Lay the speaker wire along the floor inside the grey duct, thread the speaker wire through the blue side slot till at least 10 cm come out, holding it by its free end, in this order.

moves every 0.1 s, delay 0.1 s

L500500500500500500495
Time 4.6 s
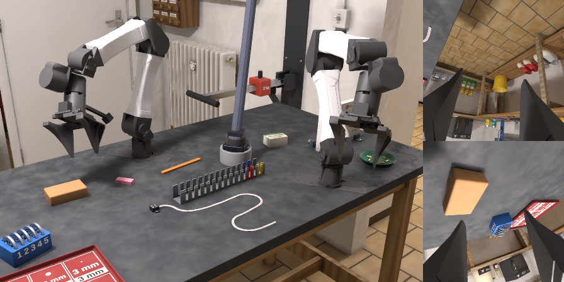C522 R412621530506579439593473474075 L582610489476586455587498451075

L493503499499502501500
L483506498498505502492
L470512497497508503500
L460517495496510504491
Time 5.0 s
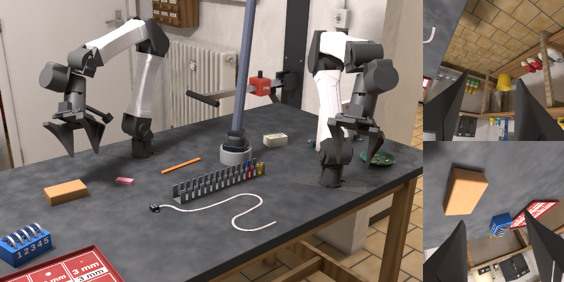C522 R412621530506579439593473474075 L578611489473585454585499447062

L454522494495512504500
L453525494495512504493
L455526495496511504500
L456526495496510504492
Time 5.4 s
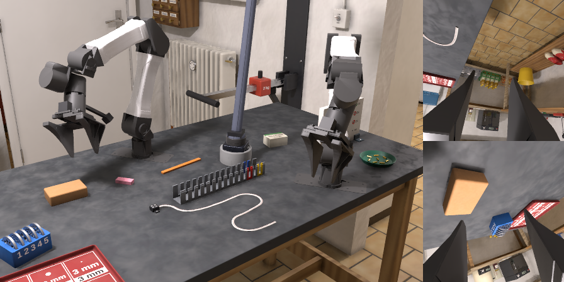C522 R412621530506579439593473474075 L560620487460580454575500434046

L459527495497509504500
L461528496497509503492
L463530497497509503500
L464532497497508503497
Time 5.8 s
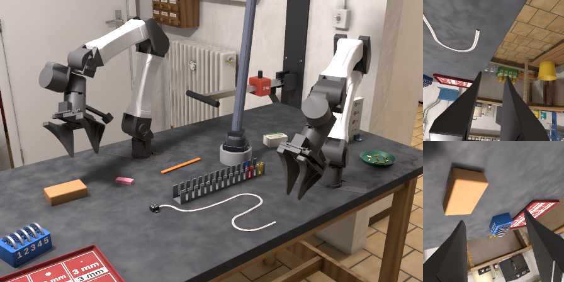C522 R412621530506579439593473474075 L543630485450575456566500425030

L470529497498506502500
L478523498499504501500
L486514499499503501500
L494508501
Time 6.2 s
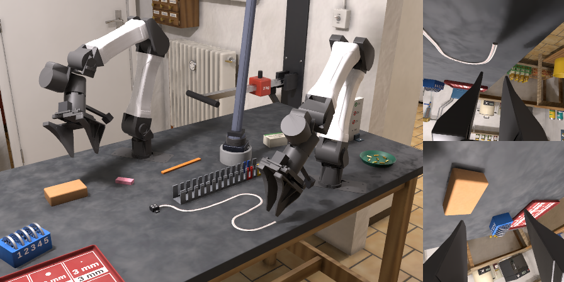C522 R412621530506579439593473474075 L532641484444572459559500420027

hold
L500502501
L500502501501500499493
L500505501
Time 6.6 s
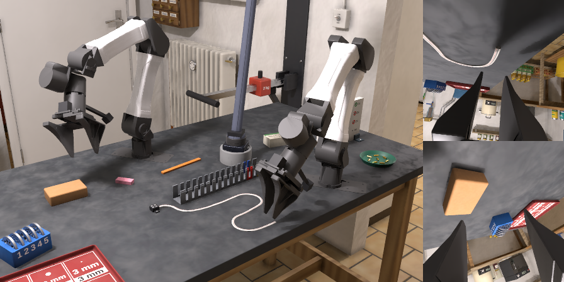C522 R412621530506579439593473474075 L531641484444572459559500419023

L499510500500500500495
L498512500
L498513500
L499511500
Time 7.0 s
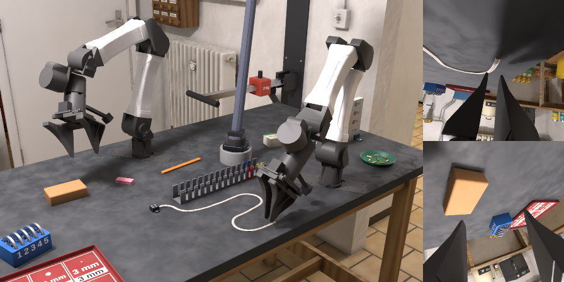C522 R412621530506579439593473474075 L531645484444572459559500419015

L500508500
L500506500
L500506500
L501506500
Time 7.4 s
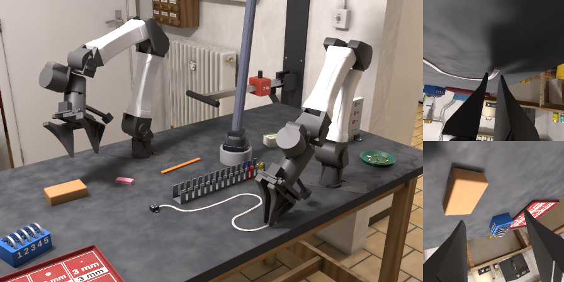C522 R412621530506579439593473474075 L531647484444572459559500419015

L500507501501500499485
L500508501
L502508499500500499500
hold
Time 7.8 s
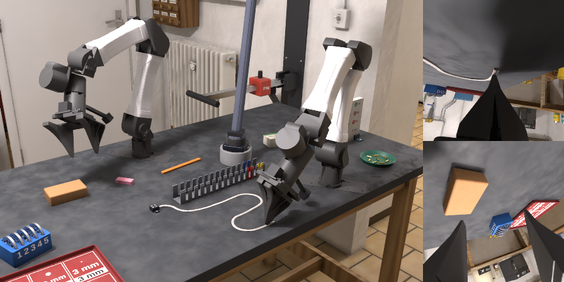C522 R412621530506579439593473474075 L530647484443571459559501419000

hold
L502500502
L502491504
L501481505
L498473504
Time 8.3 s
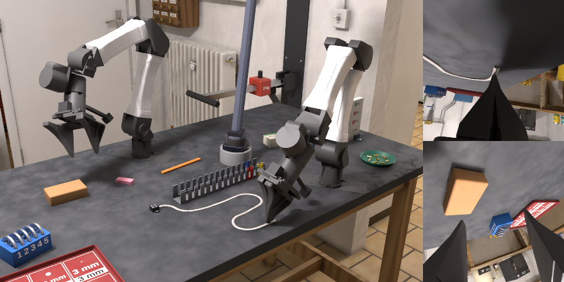C522 R412621530506579439593473474075 L531646485444573460559501419000

L497472502
L499478502
L500488501
hold
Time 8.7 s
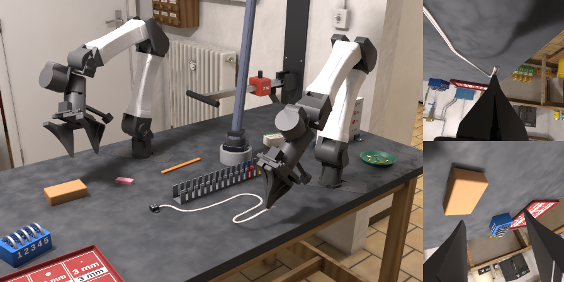C522 R412621530506579439593473474075 L530637487444572460558500419000

L499498500
hold
L500496500
L501485503499499501500
L502471507497498503500
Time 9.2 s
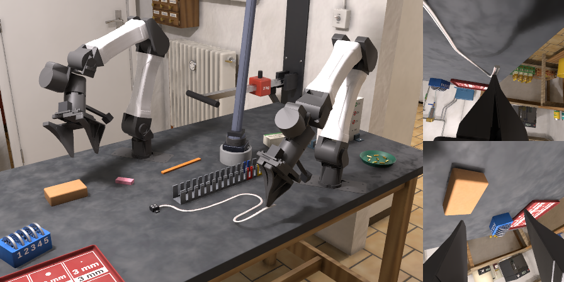C522 R412621530506579439593473474075 L531636487444572460559500419000

L503455512495498506500
L504446518494498508500
L504442522494498507500
L504442524495499506500
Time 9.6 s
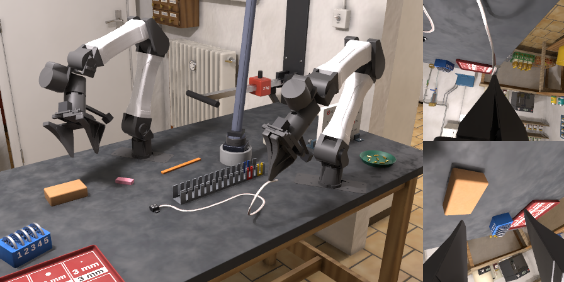C522 R412621530506579439593473474075 L532618492439564454561500421000

L504443524496501505500
L505444524497502504500
L505443525498503503500
L504442526498505503500
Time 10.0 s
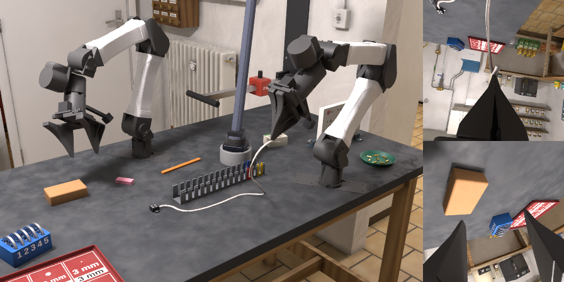C522 R412621530506579439593473474075 L533596502434558452559500419000

L504441526498507503500
L503442524498508502500
L502442523497509504500
L500442523496509507500
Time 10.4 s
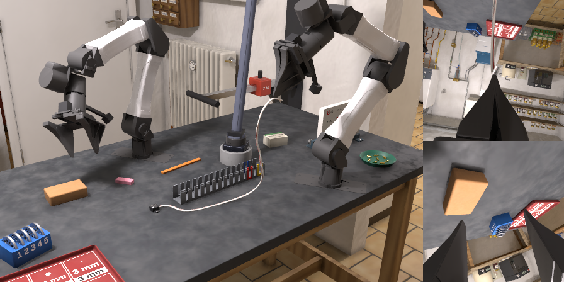C522 R412621530506579439593473474075 L535573512427554458550500413000

L501442523495509509500
L502441523495510509500
L502442524496512510500
L501445526496514510500
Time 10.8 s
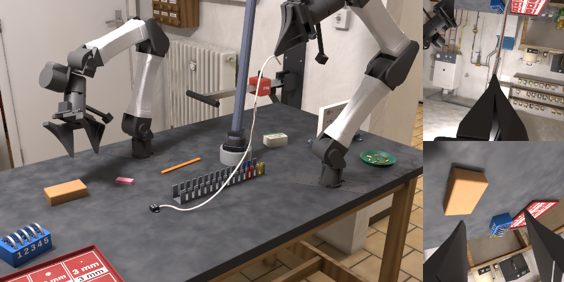C522 R412621530506579439593473474075 L535550521416543468536500407000

L501454527497515510500
L501464528498515509500
L500477529499516507500
L499486531499518504500
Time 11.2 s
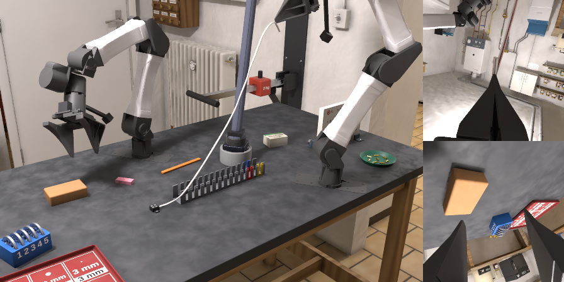C522 R412621530506579439593473474075 L535532535405529490510500401000

L498494531500518502500
L496497532500518501500
L495500532499518499500
L493502532499517498500
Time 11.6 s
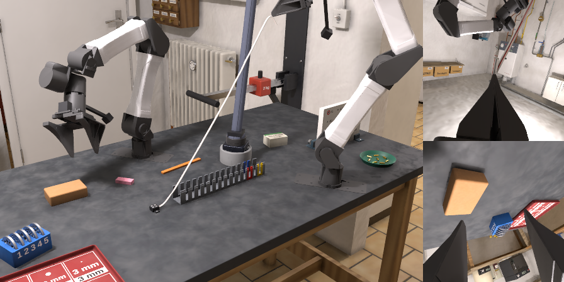C522 R412621530506579439593473474075 L534532548406531516483501401000

L494502528499515498500
L496502523499512499500
L498499514
L500497508500504501500
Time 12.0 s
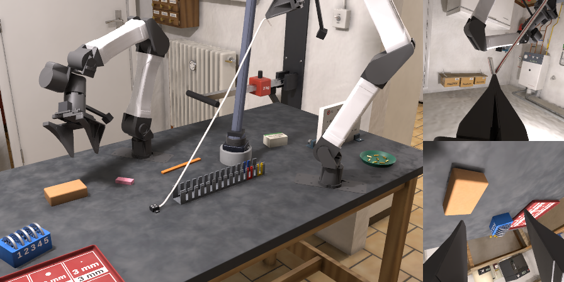C522 R412621530506579439593473474075 L533535556411535529469500405000

hold
hold
hold
hold
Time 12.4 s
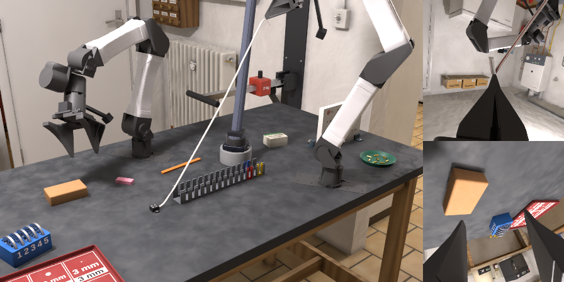C522 R412621530506579439593473474075 L533535557411536529468499405000

hold
hold
hold
hold
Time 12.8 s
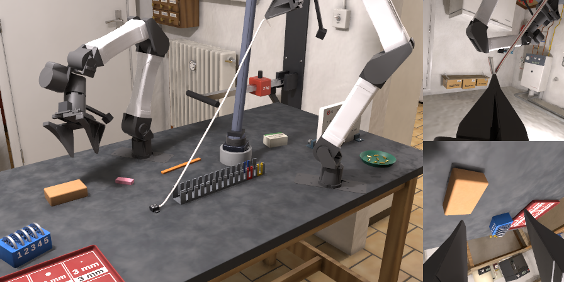C522 R412621530506579439593473474075 L533535557411536529468499405000

hold
hold
hold
hold
hold
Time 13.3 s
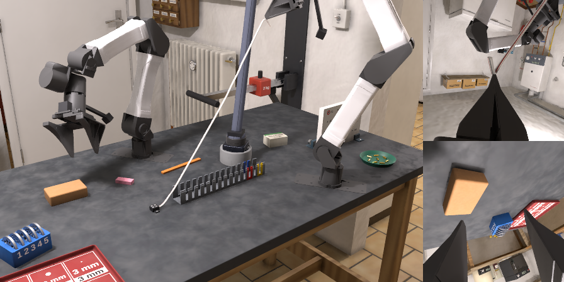C522 R412621530506579439593473474075 L533535557411536529468499405000

hold
hold
hold
hold
